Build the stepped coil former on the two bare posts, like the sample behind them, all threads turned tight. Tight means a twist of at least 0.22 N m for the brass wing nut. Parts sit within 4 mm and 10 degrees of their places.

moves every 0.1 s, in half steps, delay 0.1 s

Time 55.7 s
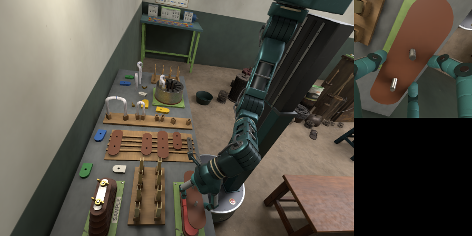C540 R544644326502600500600498507063t500447652i529517653m471517653e586590388

R500526500
R501540502
R501548502
R500552500
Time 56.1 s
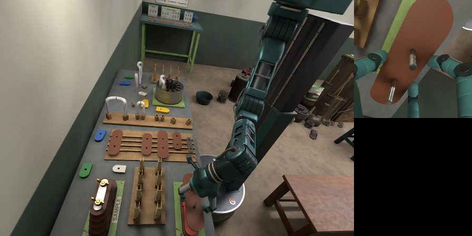C540 R545652326502600500600498507063t500447652i529517653m471517653e586590388

R500552500
R500544500
R500532500
R500516500
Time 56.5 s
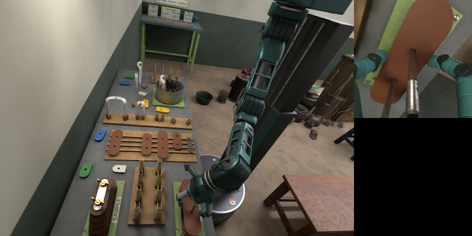C540 R544662326502600500600498507063t500447652i529517653m471517653e585588387

hold
hold
Rt500491499i504502500m496502500
hold
Rt500491499
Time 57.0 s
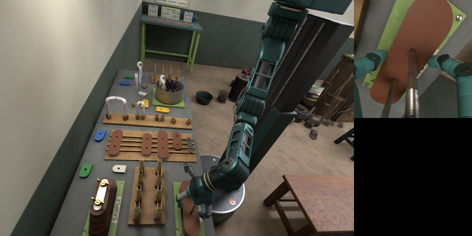C540 R545662326502600500600498507071t500441652i531518653m469518653e585588387

Rt500495500i503502500m497502500
Rt500499501i501501500m499501500
hold
Rt500502501
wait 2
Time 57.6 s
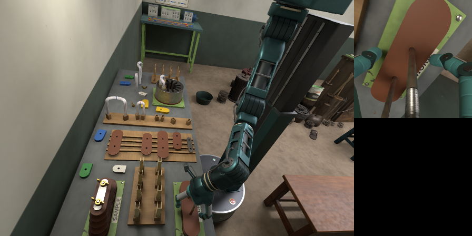C540 R545662326502600500600498507076t500438653i533519653m466519653e585588387

R498472501
R498442501
R500412500
R501394502
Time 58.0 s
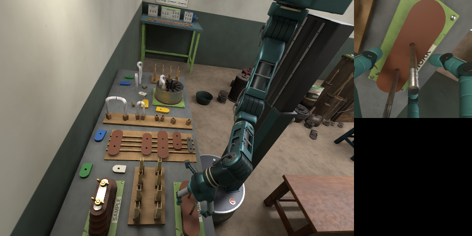C540 R544651326502600500600498507076t500438653i533519653m466519653e586590389

R495388515502504499500
R491400536502510499500
R480436570502518499500
R471476602502526499500
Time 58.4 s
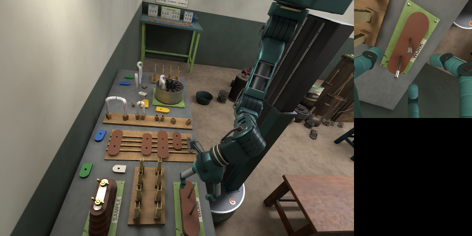C540 R542631333501600499600499500076t500438653i533519653m466519653e585592392

R466502615502532499500
R465514617502536499500
R466520616502538499500
R468520614502540499500
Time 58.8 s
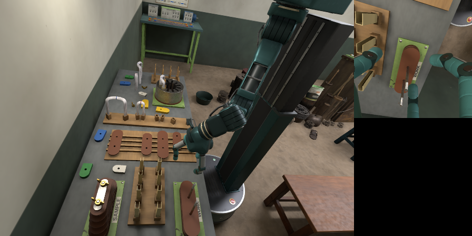C540 R535633358502600499597498475076t500438653i533519653m466519653e583602405

R469520613503542501500
R468522614503544501500
R468522614502546499500
R468520614502548499500
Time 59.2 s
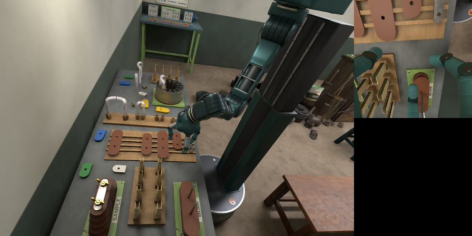C540 R528637382501600499583498445076t500438653i533519653m466519653e583607417

R468522614503548501500
R469522611503546501500
R469520611503546501500
R469520613503548501500
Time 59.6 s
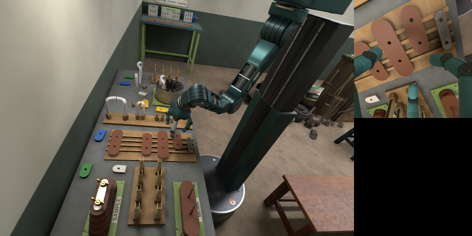C540 R521642407501600499559499419076t500438653i533519653m466519653e581609427

R468520614503546501500
R468520614502544499500
R467520612500542500500
R467520612501542502500
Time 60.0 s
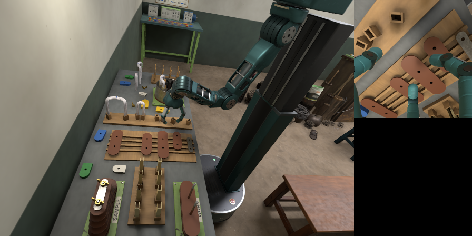C540 R514646431501600499529499404076t500438653i533519653m466519653e578610435

R469522611503538501500
R469524611503536501500
R469528611503532501500
R470530604503528501500
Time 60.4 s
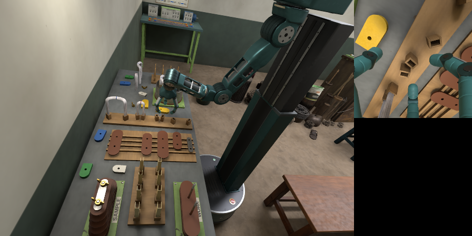C540 R507652455500600499502499400076t500438653i533519653m466519653e571607443

R479534577501520502500
R487532548501512502500
R494520522
hold
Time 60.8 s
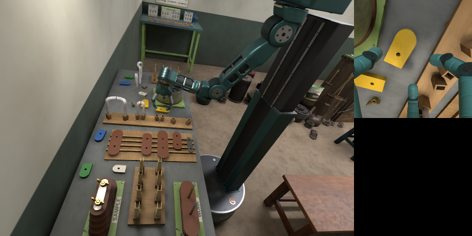C540 R503658468500600499492499400076t500438653i533519653m466519653e568606447

R500500500
hold
Ri496498500m504498500
Ri498499501m502499501
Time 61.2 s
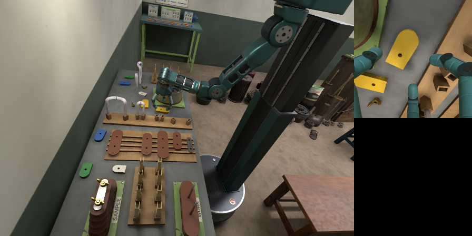C540 R503658468500600500492500400075t500438653i533519653m467519653e568606447

Ri498499501m502499501
Ri498499501m502499501
hold
Ri497498501m503498501
Ri497498500m503498500
Ri496498500m504498500
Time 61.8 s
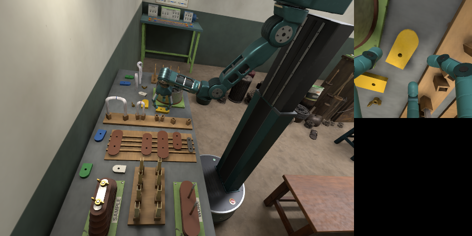C540 R503658468500600500492500400069t500438653i529517655m471517655e568606447

Ri496498500m504498500
Ri496498500m504498500
Ri496497500m504498500
Ri495497499m505497499
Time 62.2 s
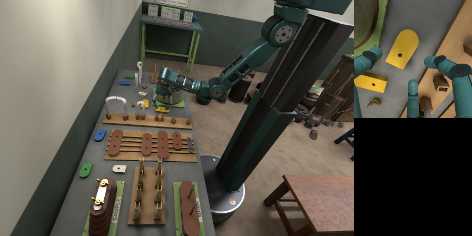C540 R503658468500600500492500400062t500438653i525514655m475514655e568606447

Ri495497499m505497499
Ri495497499m505497499
R499506498i495497499m505497499
R499514498i496498499m504497499
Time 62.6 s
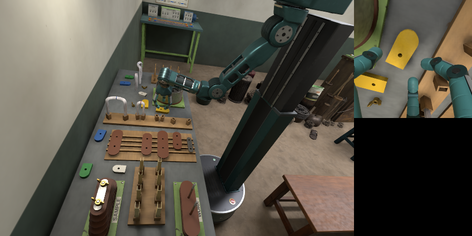C540 R503658468500600500492500400054t500438653i519511654m481511654e568606447

R499518498
R500518500
R500518500
R500520500
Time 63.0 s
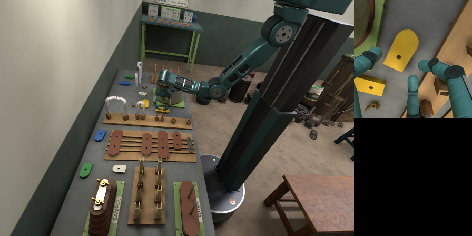C540 R503662467500600500492500400049t500438653i516509653m484509653e568606447

R500528500
R500536500
R500534500
R500522500
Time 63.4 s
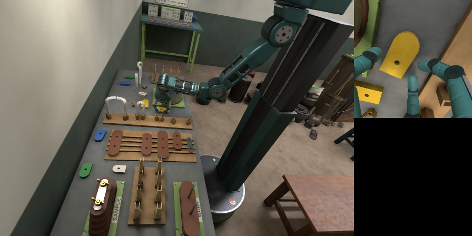C540 R503668467500600500492500400049t500438653i516509653m484509653e568606447

R500510500
hold
hold
Rt500510500
hold
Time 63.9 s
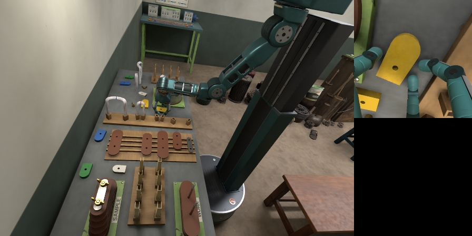C540 R503670467500600500492500400049t500439653i516509653m484509653e568605447

Rt500510500
Rt500510500
Rt500509500
Rt500509500
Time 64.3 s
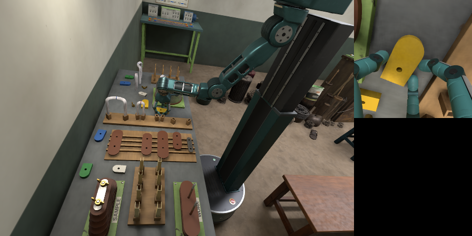C540 R503670467500600500492500400040t500452653i516509653m484509653e568605447

Rt500510498i499499499m501499499
Rt500510498i498499499m502499499
Rt500511498m503498498
Ri497498499m504498498
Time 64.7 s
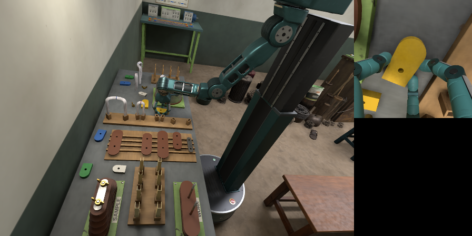C540 R503670467500600500492500400039t500454653i516509653m484510653e568605447

Rt500511498i496498499m505497498
Ri495497498
R499496498
R500474496500498500500
R503446486500494500500
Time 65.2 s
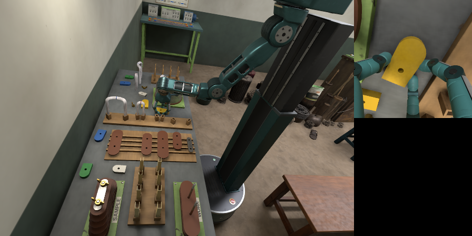C540 R503668467499600500492500400038t500454653i516509653m484509653e568606447

R512428461500484500500
R520422432500476500500
R529434409501470497500
R532448395499466498500
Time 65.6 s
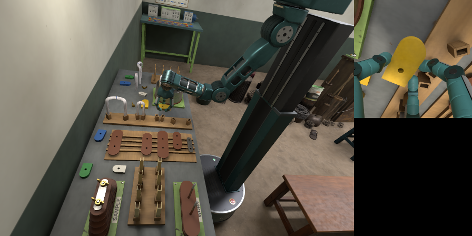C540 R507653454499600500508500400038t500454653i516509653m484509653e573608442

R534462390499462498500
R533468388499460498500
R533470388499458498500
R533472388499456498500
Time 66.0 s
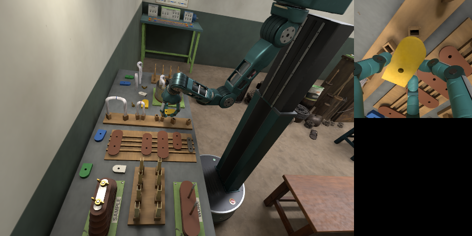C540 R514645430500600501537501407038t500454653i516509653m484509653e579610435

R535472387499454498500
R534472385498452501500
R533472388498452501500
R533472388497452499500
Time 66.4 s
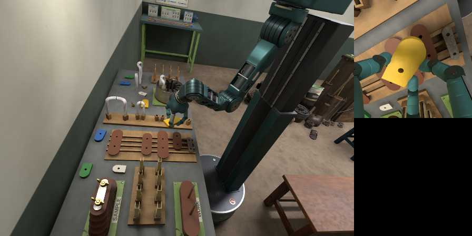C540 R522639406500600501566501425038t500454653i516509653m484509653e583610427

R533470388499452498500
R532470386499452498500
R533472388497452499500
R533472388497454499500
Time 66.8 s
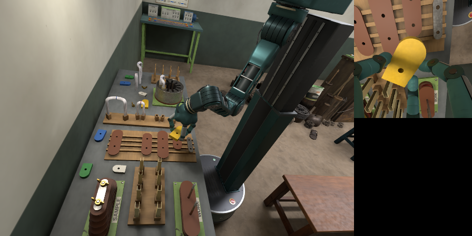C540 R529633382500600501589500453038t500454653i516509653m484509653e583607417

R533472388500456500500
R533472388500458500500
R532474386497462499500
R532480386497466499500
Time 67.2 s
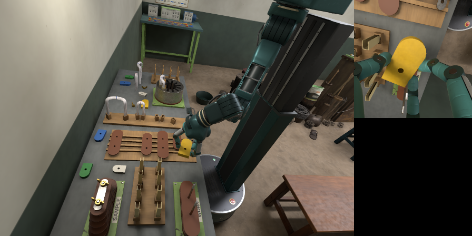C540 R537627358500600501599500483038t500454653i516509653m484509653e584601404

R533498388498468501500
R533516394498470501500
R523532428497478499500
R511540463497488499500
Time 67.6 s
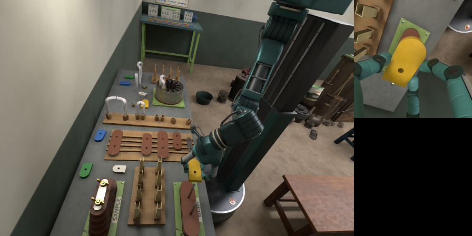C540 R543630336500600501600500504038t500454653i516509653m484509653e586595394

R502530488
hold
hold
R501500502
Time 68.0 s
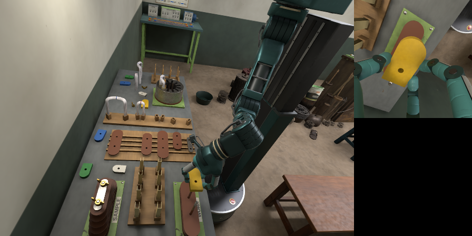C540 R544634335501600500600499506038t500454653i516509653m484509653e586595394

hold
R500504500
R498508501
R499512503
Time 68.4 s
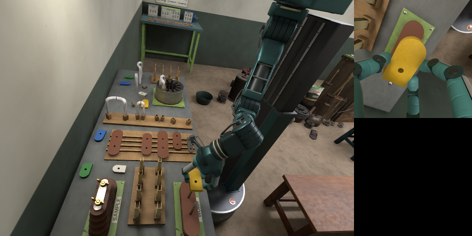C540 R544634335501600500600499506038t500454653i516509653m484509653e587595394

R501512502
R500510500
R500508500
R500506500
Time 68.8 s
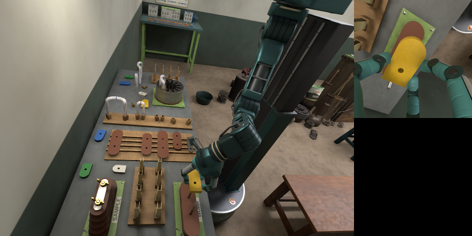C540 R544637335501600500600499506038t500454653i516509653m484509653e587596395

hold
hold
hold
R500508500
R500518500
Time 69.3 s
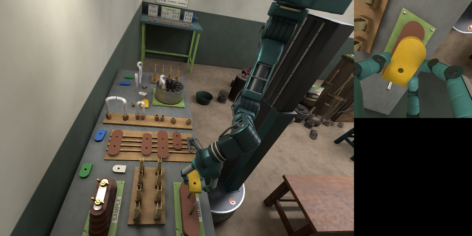C540 R544638335501600500600499506038t500454653i516509653m484509653e587596395

R500520500
R500518500
R500514500
R501512502
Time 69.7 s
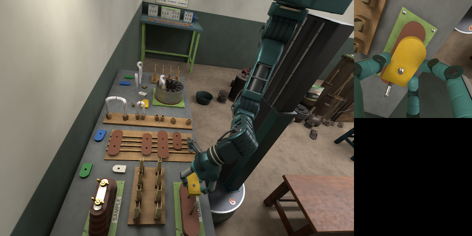C540 R544642335501600500600499506038t500454653i516509653m484509653e587596395

hold
hold
hold
R500512500500498500500
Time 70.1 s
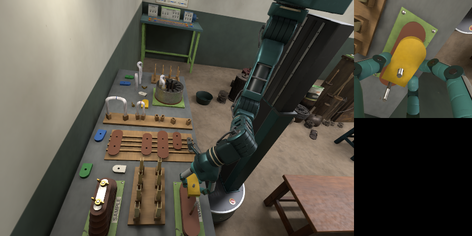C540 R544643335501600500600499506038t500454653i516509653m484509653e587597396

R500526500
R501538502
R500546500
R500552500
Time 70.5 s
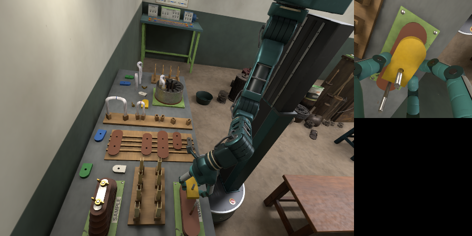C540 R544650335501600500600499507038t500454653i516509653m484509653e588597396

R500552500
R500542500
R500530500498500501500
R500516500
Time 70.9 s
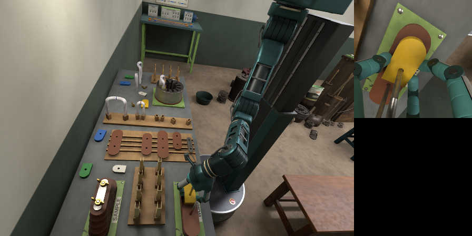C540 R544659335501600500600499507038t500454653i516509653m484509653e588598397

hold
hold
Rt500491500i503502500m497502500
Rt500490501
Rt500490500
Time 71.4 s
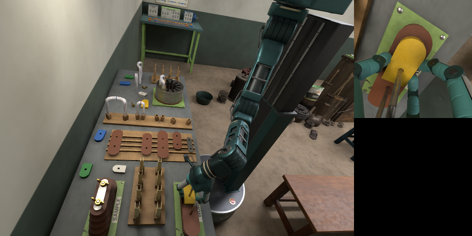C540 R544660335501600499600499507042t500450653i517510652m483510652e588598397

Rt500493499i503502500m497502500
Rt500499499i502501500m498501500
Rt500502500
Rt500503500
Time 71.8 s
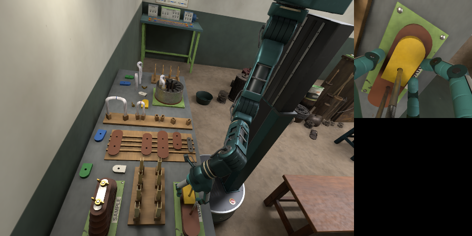C540 R544660335501600499600499507052t500443652i520511653m480512653e588598397

hold
Rt500501500
Rt500501500
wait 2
R500474500t500514500i514508500m486508500
R500444500
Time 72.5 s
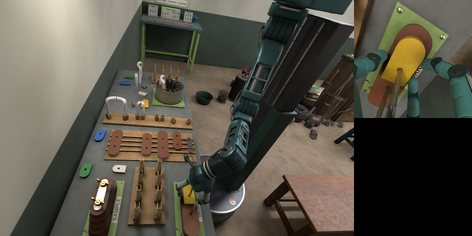C540 R544660335501600500600499507051t500446653i520512653m479512653e588598397

R500414500t500511500i512507500
R498396505
R494396524502502499500
R491414547502506499500
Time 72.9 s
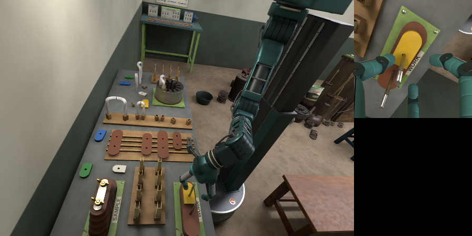C540 R544640336500600499600500507062t500460653i534520653m466520653e587597397

R483440578502512499500
R478464601502516499500
R476478613502520499500
R475484615502522499500
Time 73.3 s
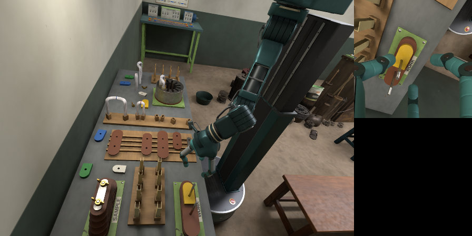C540 R540629353500600499600500497063t500460653i534520653m466520653e586603406

R474486614502522499500
R476488613502522499500
R476488613503522501500
R476488613503522501500
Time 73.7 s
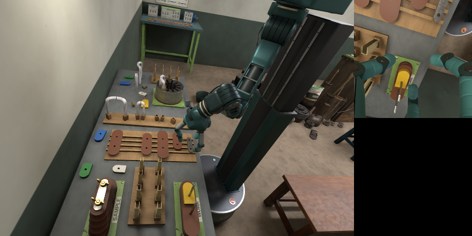C540 R535625378500600499598499481063t500460653i534520653m466520653e585608417

R476488613502520499500
R474488609500516500500
R481490587502512499500
R488492561503506501500
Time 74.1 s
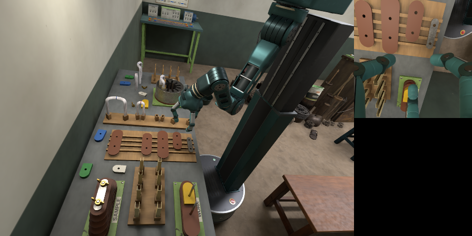C540 R529623401500600499595500468063t500460653i534520653m466520653e584610426

R494496528503502501500
R498500507
hold
hold
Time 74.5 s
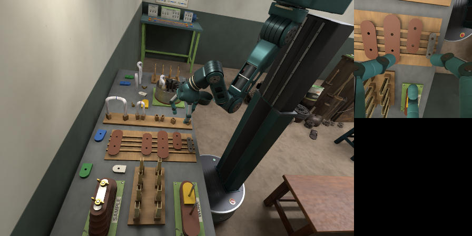C540 R528622407500600500594500466063t500460653i534520653m466520653e584610428

B500500499
B503500493
B509500480
R496500501 B515500464
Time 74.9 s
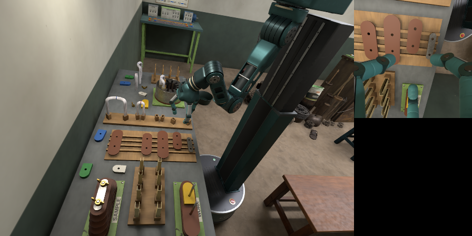C540 R527622408500600500594500465063t500460653i534520653m466520653e582610428

B521499450
B525499439
B529498432
R499500503 B531498426
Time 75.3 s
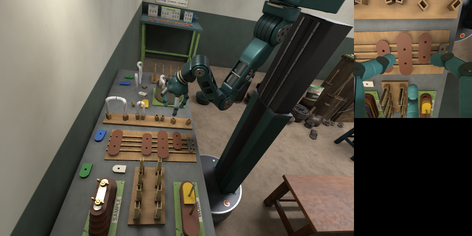C540 R512622422500600500587500452063t500460653i534520653m466520653e569610435

R501500502500502500500 B532498424
R501500502 B531498427
B529498431
B526498437
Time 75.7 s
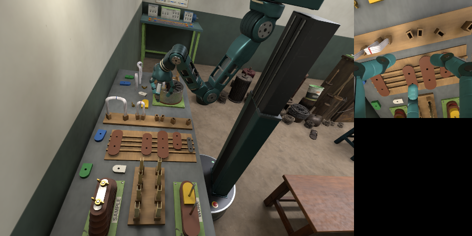C540 R496622447500600500574500433063t500460653i534520653m466520653e553610447

B521498448
B516499462
R503498497 B511499477
hold
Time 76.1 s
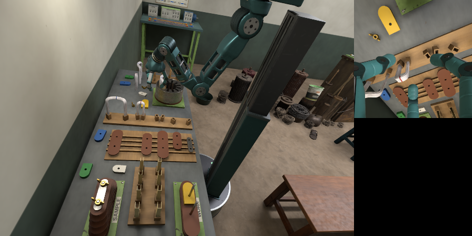C540 R488622465500600500564500423063t500460653i534520653m466520653e546610455

R502498495500498500500 B506499508
B514500526
B525500544
R492504501 B533501558
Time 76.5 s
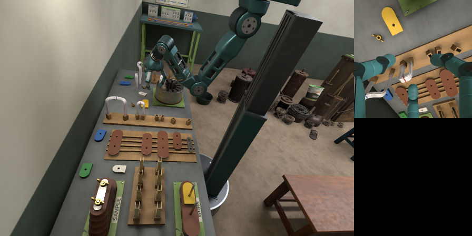C540 R485621461500600500567500426063t500460653i534520653m466520653e541610454

B538502567
R493504498500500500500 B539502570
R500500496 B537502565
B532501557
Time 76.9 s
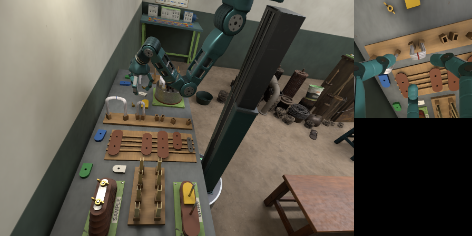C540 R467622444500600500580500440063t500460653i534520653m466520653e526610447

B525501545
B515500528
R501498504
hold
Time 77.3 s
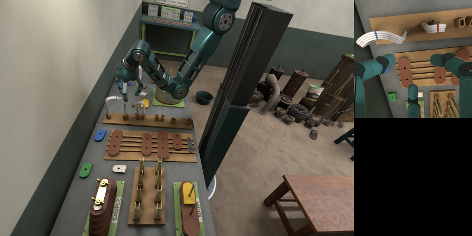C540 R460622431500600500586500450063t500460653i534520653m466520653e519610442

hold
hold
hold
hold
